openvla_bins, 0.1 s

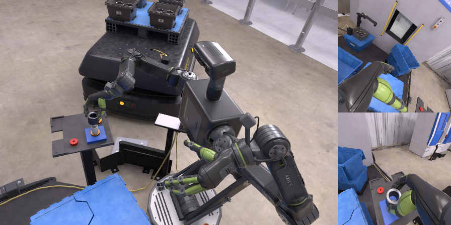R -340 16 1101, -28 93 22, -92 -33 22, 41, tips 15 18 124, 24 73 125, 6 75 125, -10 43 56, -22 41 51. L 24 126 614, -80 -7 59, 42 -77 49, 96, tips 15 12 123, 21 -106 124, 4 -106 125, -13 -107 122, -28 -104 102. Base. Camera 1840, 10 -74 -67

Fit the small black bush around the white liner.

128 131 132 130 129 127 70 128 128 128 128 128 128 128 128 128 128 128 128 128 128 128 128 128 128 128 128 128 255 128 128 128 128 128 128 128 128 128 128 128 128 128 128 128 128 128 128
